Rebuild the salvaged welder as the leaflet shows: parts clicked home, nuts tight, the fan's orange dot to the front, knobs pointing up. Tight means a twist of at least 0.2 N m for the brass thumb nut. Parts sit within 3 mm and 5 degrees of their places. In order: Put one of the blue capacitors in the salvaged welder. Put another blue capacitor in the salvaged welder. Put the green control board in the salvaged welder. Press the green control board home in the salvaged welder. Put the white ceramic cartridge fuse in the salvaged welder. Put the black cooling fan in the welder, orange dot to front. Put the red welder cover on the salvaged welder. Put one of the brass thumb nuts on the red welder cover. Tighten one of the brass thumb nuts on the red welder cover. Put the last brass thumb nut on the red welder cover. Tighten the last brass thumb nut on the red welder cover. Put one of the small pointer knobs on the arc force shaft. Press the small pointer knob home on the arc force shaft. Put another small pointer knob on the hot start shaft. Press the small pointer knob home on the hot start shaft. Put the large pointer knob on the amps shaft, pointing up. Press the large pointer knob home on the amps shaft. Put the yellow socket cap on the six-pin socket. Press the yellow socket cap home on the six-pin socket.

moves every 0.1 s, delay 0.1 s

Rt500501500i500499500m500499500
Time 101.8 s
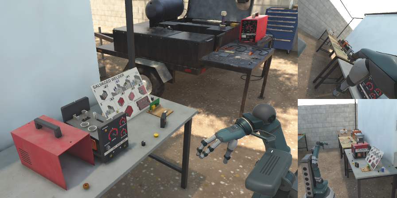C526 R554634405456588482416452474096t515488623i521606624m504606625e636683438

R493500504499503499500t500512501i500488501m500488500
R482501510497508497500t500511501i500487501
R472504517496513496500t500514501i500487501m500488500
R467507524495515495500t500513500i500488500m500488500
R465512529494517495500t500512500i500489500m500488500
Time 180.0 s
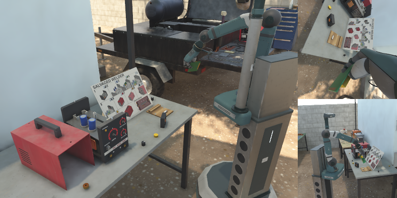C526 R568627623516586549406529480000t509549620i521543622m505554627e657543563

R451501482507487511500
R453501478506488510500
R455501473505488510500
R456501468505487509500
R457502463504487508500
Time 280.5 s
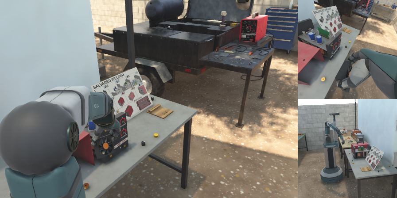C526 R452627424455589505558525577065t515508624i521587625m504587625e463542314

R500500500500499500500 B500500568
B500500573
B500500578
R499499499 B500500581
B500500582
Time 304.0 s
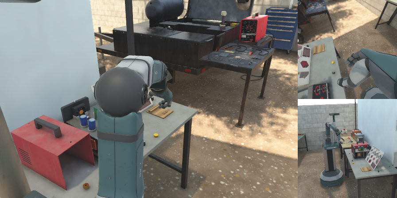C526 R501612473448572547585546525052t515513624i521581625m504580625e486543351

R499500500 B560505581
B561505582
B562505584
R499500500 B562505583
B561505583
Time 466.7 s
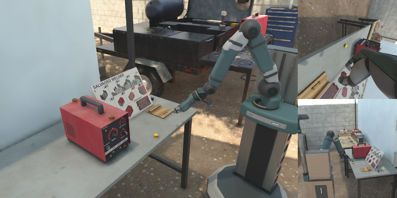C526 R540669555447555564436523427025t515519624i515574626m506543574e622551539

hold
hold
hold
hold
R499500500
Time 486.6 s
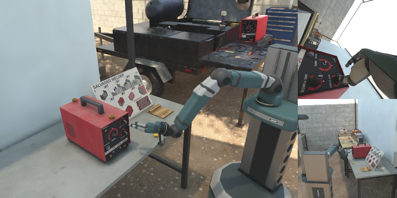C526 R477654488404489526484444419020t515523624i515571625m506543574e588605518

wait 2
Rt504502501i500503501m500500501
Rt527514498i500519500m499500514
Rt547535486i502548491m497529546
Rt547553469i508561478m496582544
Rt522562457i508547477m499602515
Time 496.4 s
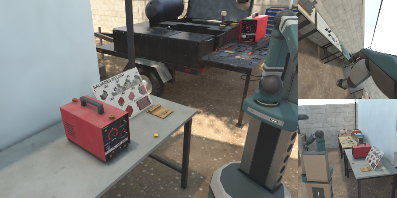C526 R652610417472585456519460410038t515510624i515583625m506544574e667542547

R555499484509493492500
R546499487507494494500
R536499489506496495500
R521499494
R509500498501499499500
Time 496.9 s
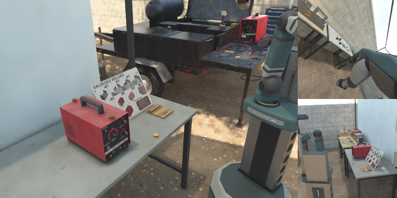C526 R677609410488594467525471408038t515510624i515583625m506544574e667542537

hold
hold
hold
hold
B500500499
B500500496
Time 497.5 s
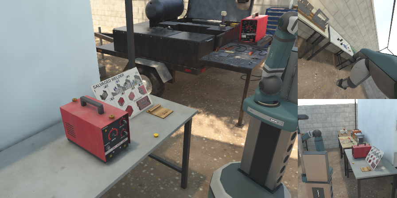C526 R679609409489594468526471408038t515510624i515583625m506544574e667542536

B500500491
B500500486
B500500481
B500500477
R499500500 B500500472
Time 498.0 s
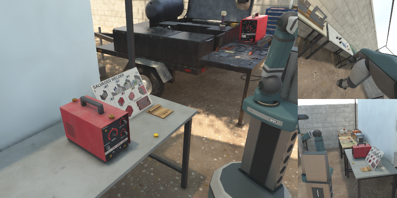C526 R675609409488594468523471407038t515510624i515583625m506544574e666542537

B500500468
B500500463
B500500459
B500500455
B500500452
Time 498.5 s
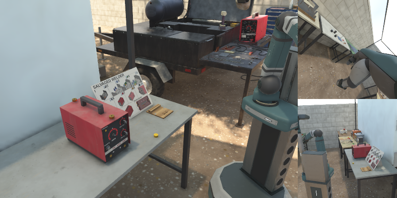C526 R656610411484594470511471405038t515510624i515583625m506544574e665542538

B500500448
R499500501 B500500443
B500500439
B500500436
B500500434
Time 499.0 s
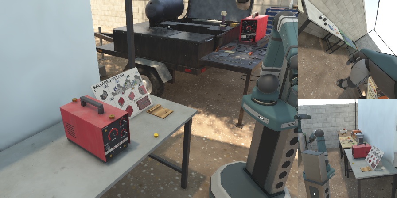C526 R628610418478594474491471405038t515510624i515583625m506544574e662542541

B500500431
B500500428
B500500424
B500500422
B500500420
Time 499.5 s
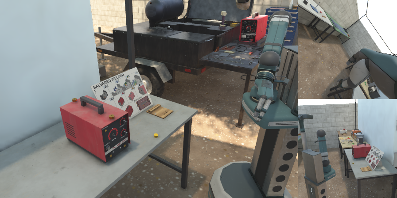C526 R599610433472594479470471409038t515510624i515583625m506544574e660542546

B500500418
B500500416
R499499501 B500500415
B500500413
B500500412
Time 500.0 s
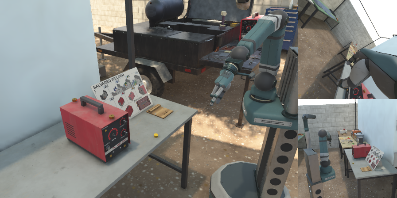C526 R564609466467594490442471424038t515510624i515583625m506544574e659542552

B500500412
B500500410
B500500410
B500500411
B500500411
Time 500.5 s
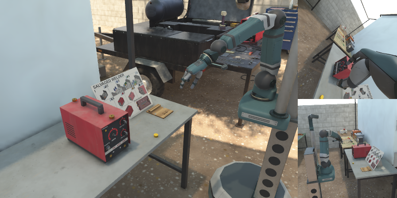C526 R542609508466594501420471447038t515510624i515583625m506544574e660542558

B500500411
B500500411
B500500412
B500500414
B500500416
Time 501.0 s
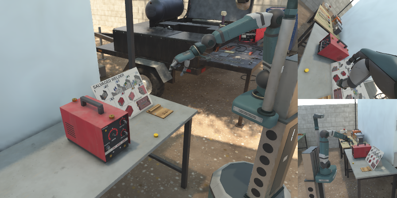C526 R536609554468594512407471476038t515510624i515583625m506544574e663542564

B500500417
B500500419
B500500421
R500500500 B500500423
B500500426
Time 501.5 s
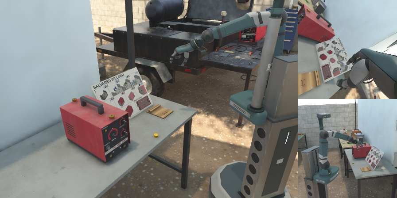C526 R543609597473594521404471505038t515510624i515583625m506544574e667542568

B500500429
B500500432
B500500435
B500500439
B500500442
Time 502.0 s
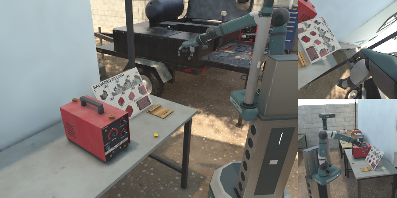C526 R559609631479594527409471529038t515510624i515583625m506544574e672542571

B500500445
R500500499 B500500449
B500500454
B500500458
B500500462
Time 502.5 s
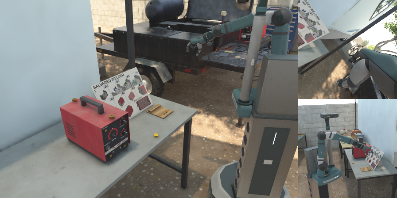C526 R575609651484594531416471545038t515510624i515583625m506544574e676542571

B500500466
B500500470
B500500475
B500500480
B500500485
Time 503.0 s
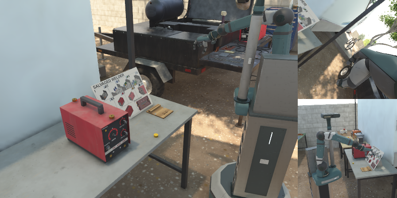C526 R589609664489594532423471556038t515510624i515583625m506544574e678542572

R499500499 B500500489
B500500493
R500500500
hold
hold
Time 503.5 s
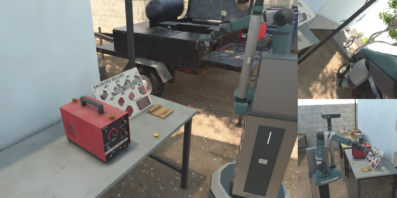C526 R593609667490594533425471559038t515510624i515583625m506544574e679542572

hold
B502500502
B506500507
B512500513
B518500519
B524501525
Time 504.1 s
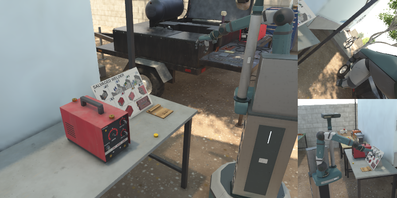C526 R592609668489594533424471558038t515510624i515583625m506544574e679542574

R500500500 B529501531
B534501535
B539501540
R499500500 B544502546
B549502551
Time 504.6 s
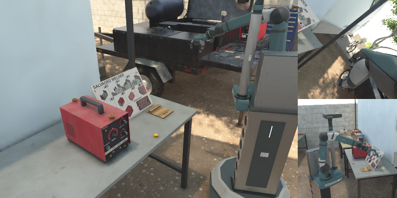C526 R584609672485594531417471548038t515510624i515583625m506544574e681542590

B553503554
R500500500500500500500 B557503559
B560504563
B563504565
B566504568
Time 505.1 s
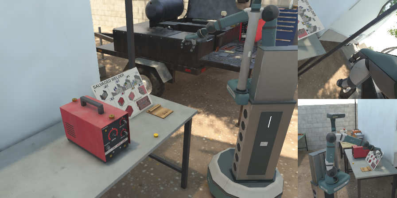C526 R566609677479594527409471530038t515510624i515583625m506544574e679542617

B569505570
B572505575
B573505575
B574505576
B575506578
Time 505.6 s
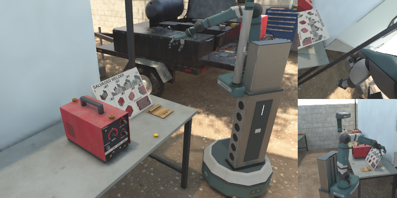C526 R544609680473594521404471504038t515510624i515583625m506544574e669542651

B576506579
B576506577
B575506576
B575506577
B573506574
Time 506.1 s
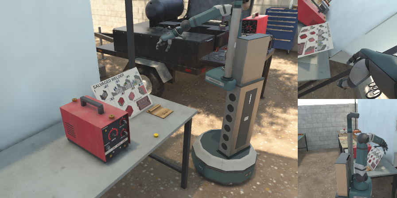C526 R520609675468594512407471476038t515510624i515583625m506544574e647542684

B572505573
B569505570
B567505569
B565505567
B562505562
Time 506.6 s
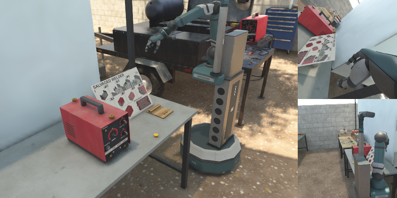C526 R499609664466594503417471452038t515510624i515583625m506544574e619542707

B558504558
B554504553
B549503549
R500500500 B545503544
B541502538
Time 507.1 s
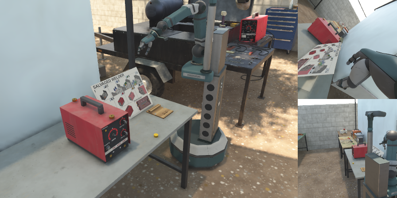C526 R486609651466594495430471435038t515510624i515583625m506544574e593542720

B536502533
B531502527
B525501521
B520501514
R500500501 B515501510
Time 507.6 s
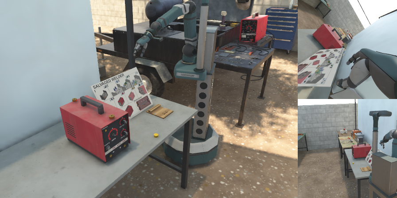C526 R479609642467594490439471426038t515510624i515583625m506544574e576542725

B509501507
hold
hold
hold
hold
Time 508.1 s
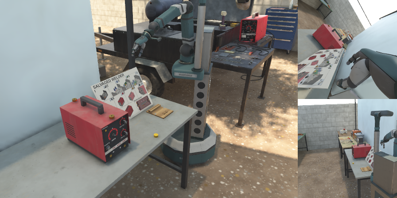C526 R476609641467594490441471425038t515510624i515583625m506544574e572542726

hold
hold
hold
hold
hold
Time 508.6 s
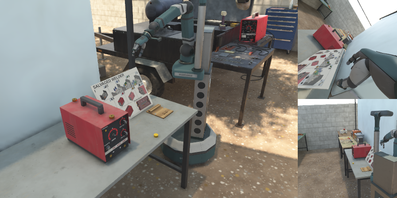C526 R476610641467594490441471425038t515510624i515583625m506544574e572542726

B504500503
B515500514
B530501527
R498501500 B544501535
B553501540
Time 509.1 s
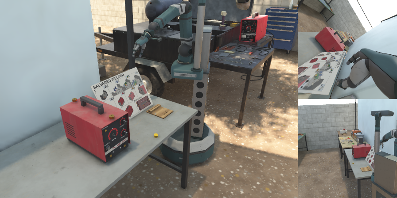C526 R477609636468594488446471421038t515510624i515583625m506544574e566542727

B557501546
B555501548
B549501543
B538500534
B522499519
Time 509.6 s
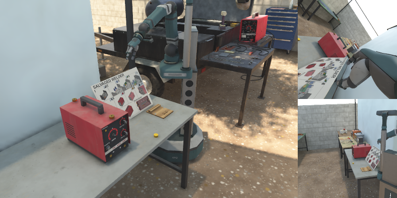C526 R465610623471594482460471413038t515510624i515583625m506544574e538542728

hold
R502499501
hold
hold
R499500500
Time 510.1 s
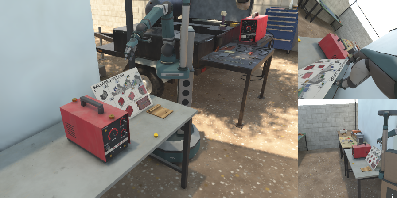C526 R463610621471594482463471412038t515510624i515583625m506544574e533542728

hold
hold
hold
R488493494499503497500 B500500500
R476486488498507495500
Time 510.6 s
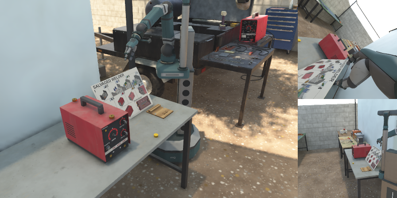C526 R464610621471594481463471412038t515510624i515583625m506544574e533542728

R466484483497510493500
R461484483496511492500
R457487483495512492500
R453491483495513491500
R450495483494514491500
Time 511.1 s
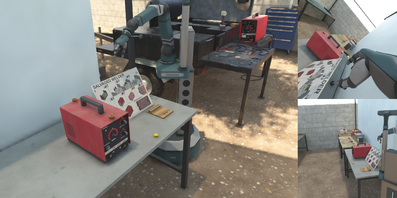C526 R447602612480596480445473421038t515510624i515583625m506544574e524545716

R447498483494514491500
R445500483494514491500
R444503483494515491500
R447511485494514491500
R453521488494512493500
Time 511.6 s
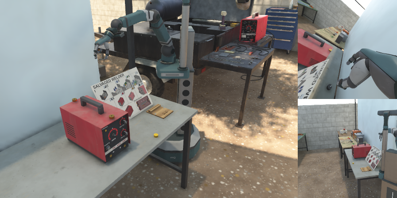C526 R423601603491596475424477439038t515510624i515583625m506544574e505556700

R462535491495510495500
R471546493496507496500
R479554496497505498500
R485557498498504499500
R488558499498503499500
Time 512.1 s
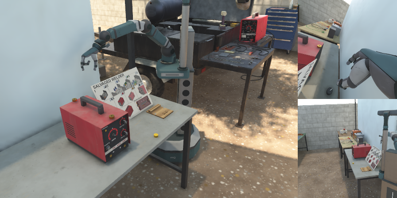C526 R402621597498595468412483456038t515510624i515583625m506544574e491571690

R488558499499503499500
R488558499499503498500
R488558499498503498500
R488558499498503499500
R488557499499503499500
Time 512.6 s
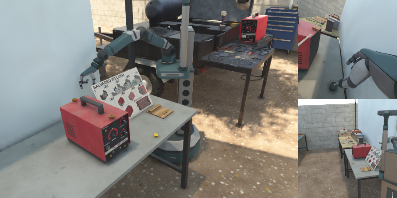C526 R396649596499594466409485461038t515510624i515583625m506544574e483583685

R489554499499503498500
R490548499499503499500
R492539500499502499500
R494529500
R497516500499501500500
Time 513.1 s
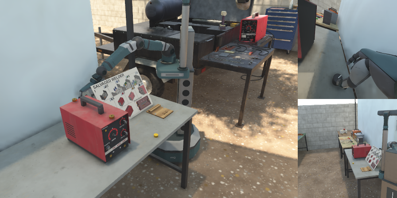C526 R390679595500593464407487466038t515510624i515583625m506544574e476600681

hold
hold
hold
R500508499
R500517497
